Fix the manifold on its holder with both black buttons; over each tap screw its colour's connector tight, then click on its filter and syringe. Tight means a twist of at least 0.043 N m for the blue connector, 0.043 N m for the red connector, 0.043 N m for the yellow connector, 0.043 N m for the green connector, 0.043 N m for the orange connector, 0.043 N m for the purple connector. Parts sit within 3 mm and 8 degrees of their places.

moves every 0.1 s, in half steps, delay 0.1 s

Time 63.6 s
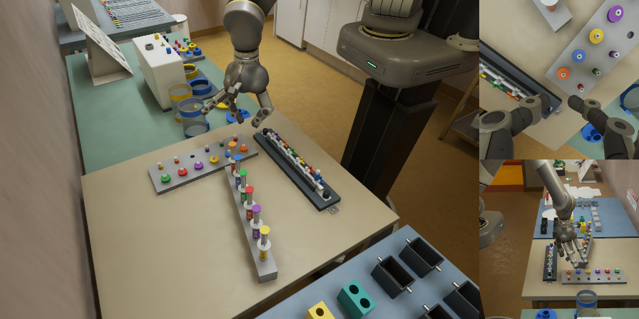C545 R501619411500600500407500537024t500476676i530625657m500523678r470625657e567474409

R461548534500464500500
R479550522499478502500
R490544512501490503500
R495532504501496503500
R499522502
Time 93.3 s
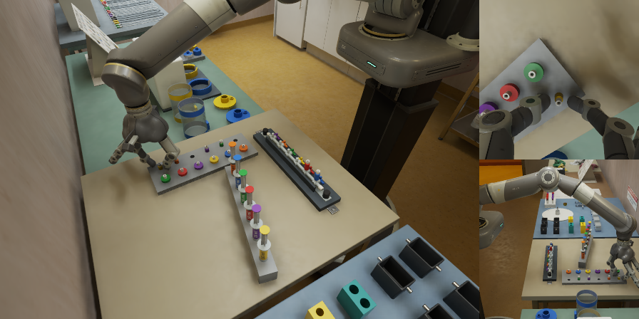C545 R437640389501600500403501524023t500475676i530625657m500522678r470624658e524528404

hold
hold
Rt500504500m500496500
Rt500505500m500495500
Rt500505500
Rt500505500m500495500
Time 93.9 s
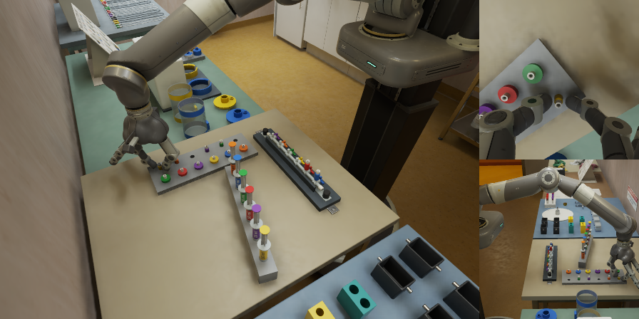C545 R437641389501600500403501524015t500479676i530625657m500518678r470624658e524528404

Rt500505500m500495500
Rt500505500m500495500
Rt500501500m500499500
Rt500503499i500499501m500495498r500500499
R500502500t500505497i500494505m500491496r500497503
Rt500508497i500493506m500488495r500493506
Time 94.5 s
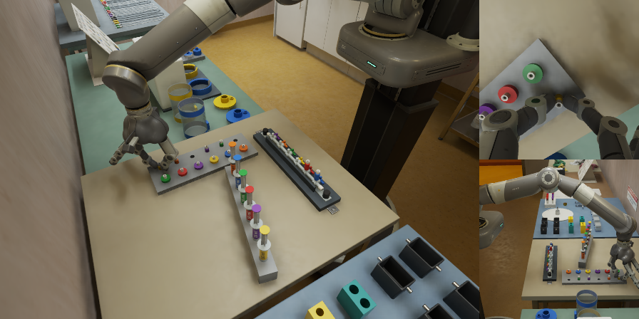C545 R437641389501600500403501524008t500483676i530623658m500514678r470621661e524528404

R500498500t500507497i500493506r500492506
R500484500t500508497i500492506r500491507
R502468501i500492506r500493505
R503446499i500492506r500493505
R504428501i500492505r500496503
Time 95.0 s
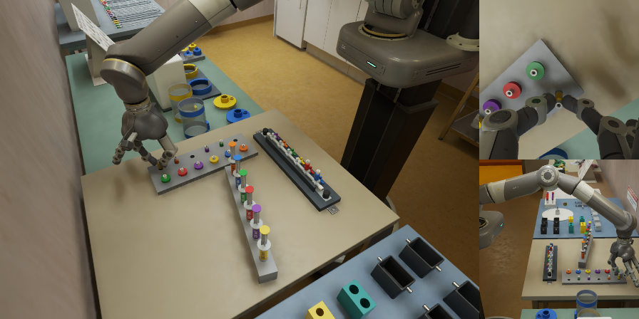C545 R437634389500600500403500524007t500483676i530612668m500514678r470610669e525523404

R512412500500494500500
R523402501500488500500
R542398499500480500500i500495503
R563408498500472500500i500494503e560408499
R587434499500460500500
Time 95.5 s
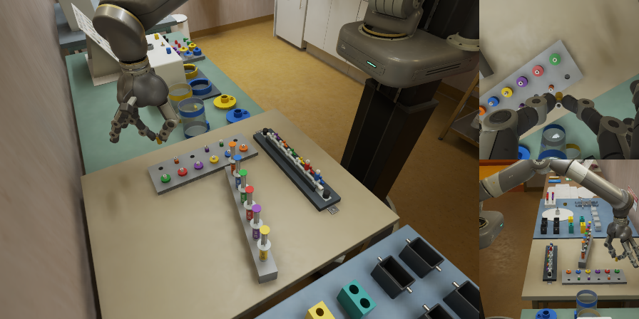C545 R445611388499600499401499512007t500483676i530603672m500514678r470608670e533507405

R605460497500452500500
R614482498501448498500i500496502
R618496499501446498500
R619502497500446500500
R619500497500444500500
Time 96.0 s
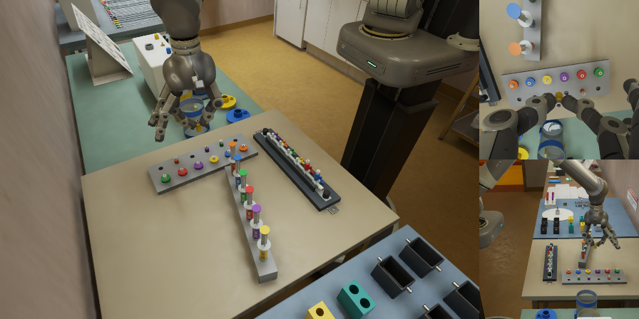C545 R474603388499600498406498465007t500483676i530597676m500514678r470608670e554482409

R618500499501444498500
R616500497501446498500
R616500497500448500500
R616502497500448500500
R615508499500446500500
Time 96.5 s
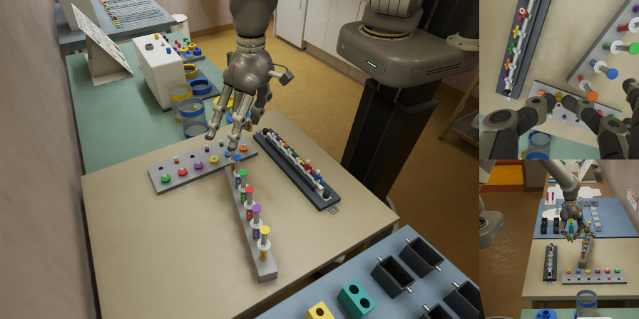C545 R507603387498600497437496423007t500483676i530596676m500514678r470608670e571467420

R611516499500448500500
R597536499500456500500
R579554499500464500500e507504486
R553566499501476498500
R530566498501486498500
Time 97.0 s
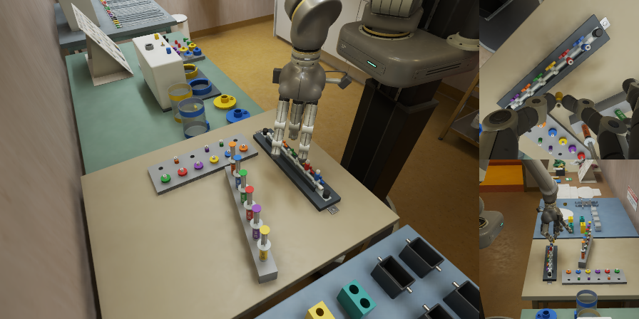C545 R534613387499600496475496403007t500483676i530596676m500514678r470608670e580462425

R514560500498494499500
R507548500498498499500
R502536501
R500524500
R500512500
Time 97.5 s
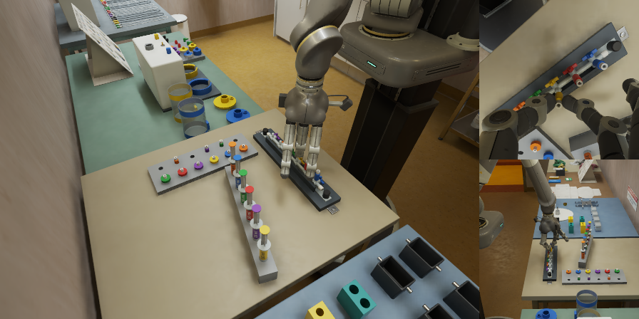C545 R537627387500600496479496402007t500483676i530596676m500514678r470608671e572468416

hold
hold
hold
hold
R499500502502500501500
R499500502506500502500
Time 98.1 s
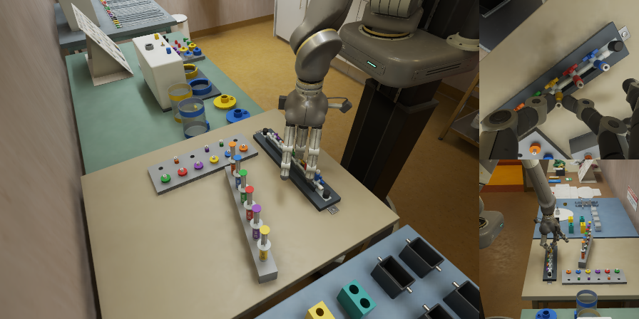C545 R537628387499600496479496402007t500483676i530596676m500514678r470608671e571469415

R502502501507500500500
R500502500507500500500
R499504502
R502508501
R502510501
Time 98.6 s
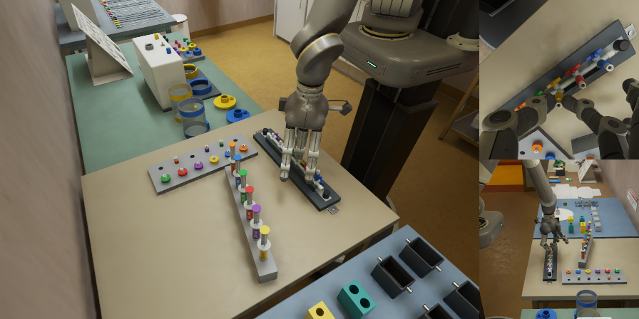C545 R537629387499600501479501402007t500483676i530596676m500514678r470608671e573470411

R500508500
R500500500
hold
hold
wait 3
R500500500500504500500
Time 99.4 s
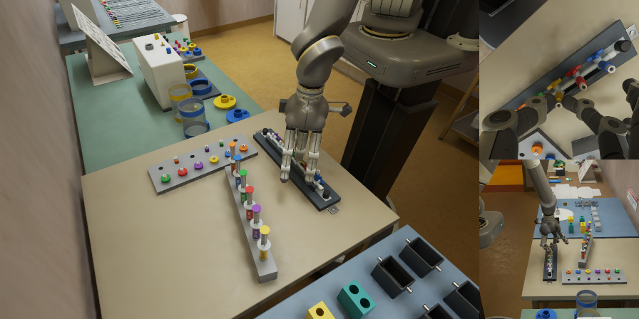C545 R537629387499600501479501402007t500484676i530596676m500514678r470608671e572471411

R499502502500526500500t500510496i500499500m500484494
R499502502500554500500t500511496m500483493
R500502500500580500500i500499500
R500502500500596500500
R500502500500600500500
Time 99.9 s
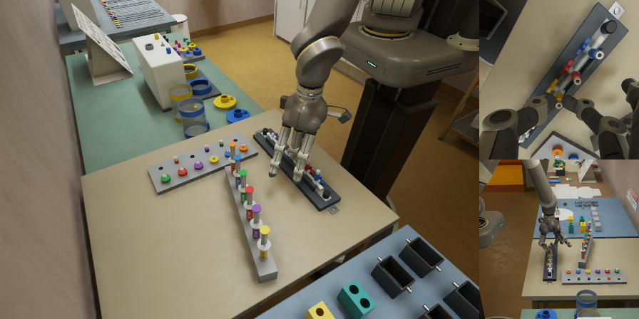C545 R537630387500600501444501417006t500484675i530595676m500514678r470608671e574471408

R499502502500602500500
R499502502498602499500
R499502502500602500500e529512471
R501502503500602500500
R502502501499602502500
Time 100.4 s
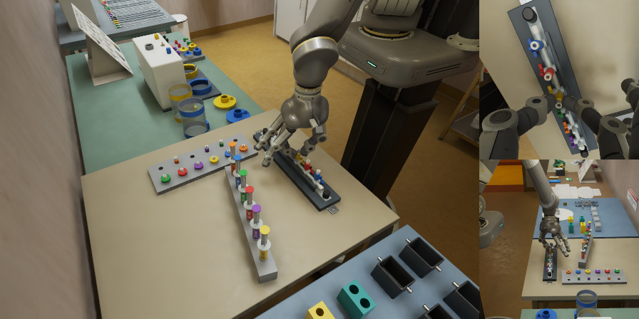C545 R537630387501600501400501501006t500484676i530595676m500514678r470608670e581474401

R501502503499602502500
R501502503500602500500e539520463
R502504501500602500500
R503504502502602501500
R503502502502602501500
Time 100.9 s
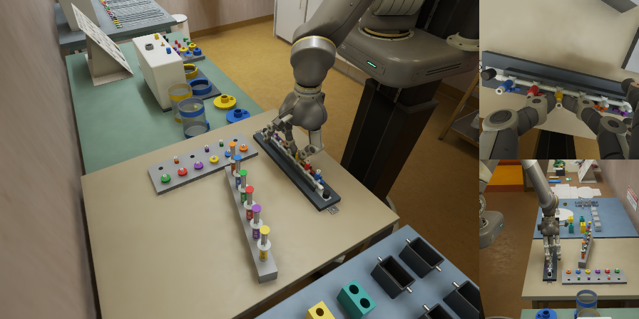C545 R537630387500600499446501584006t500484676i530595676m500514678r470608671e591478393

R504502501500602500500
R504504501500602500500
R504504501500594500500
R503502499500558500500
hold
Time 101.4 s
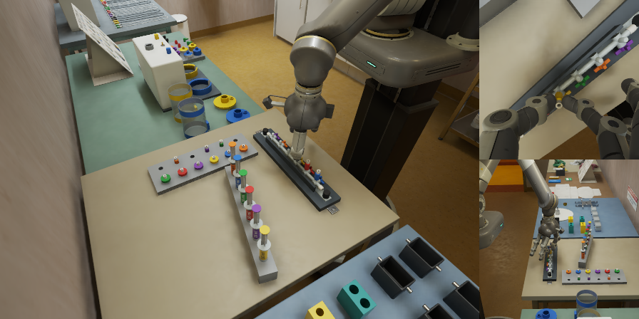C545 R537630387499600500538501592006t500484676i530595676m500514678r470608671e602486384

R503502499
hold
Rt500508497m500487495
Rt500503499m500496498
R503498499501492498500t500499500m500501500
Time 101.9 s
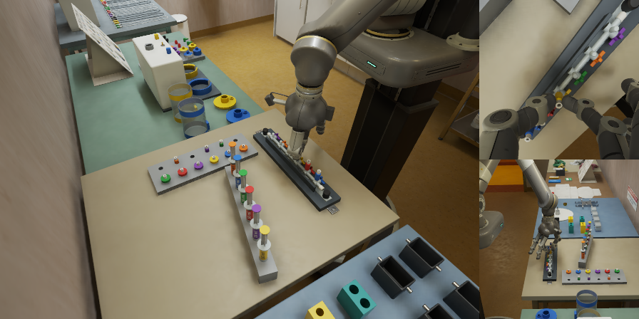C545 R537630387499600500546501589007t500484676i530595676m500514678r470608671e603487383

R503492499501470498500t500498500m500502500
R502488501500444500500t500497500m500503500
R499490502500420500500
R499492502500406500500t500498500i500504498r500502499e468470534
R498496499500400500500i500515492r500508494e466472533
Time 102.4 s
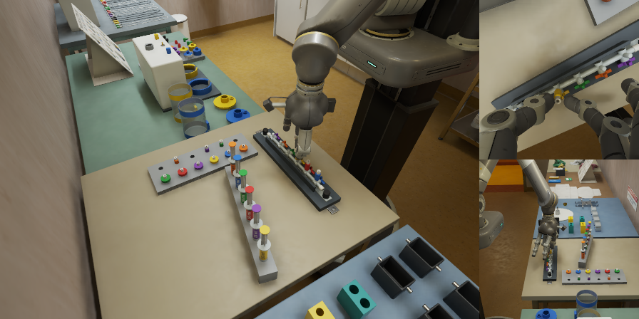C545 R537628387500600500497500600013t500481676i530595676m500517678r470608670e599481388

R500498500500400500500t500499500i500520489r500511491
R498500499500400500500i500519488r500512490
R498500499501400498500t500499500i500515489r500510492
R500500500501400498500i500510492m500501500r500507494
R500500500498400499500
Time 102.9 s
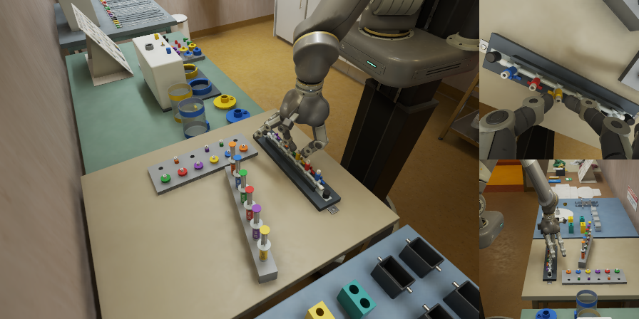C545 R537627387500600500415500553015t500480676i530620661m500518678r470623659e589475397

R500498500498400499500i500503497
R500498500500400500500r500504496
R501500498500400500500r500505496e477492521
R500500500500400500500i500501499
R500500500500400500500r500504496
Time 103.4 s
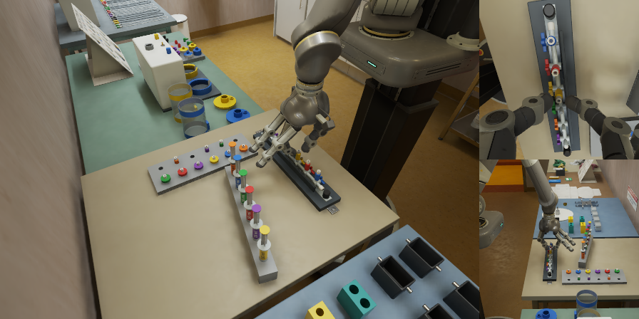C545 R537627387500600500413500450016t500479676i530624657m500519678r470623658e579471407

R500502500500400500500r500501499
R500510500501400498500
R500516500501408498500
R500512500500444500500
hold
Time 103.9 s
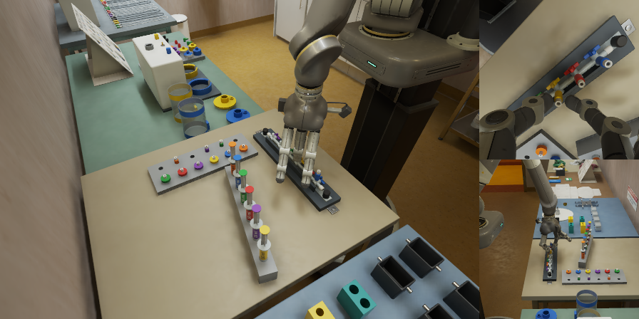C545 R537630387500600501477501403016t500479676i530624657m500519678r470625657e571471411

hold
hold
Rt500504500m500496500
R500500500500502500500t500505500m500495500
R500500500500504500500t500505500m500495500
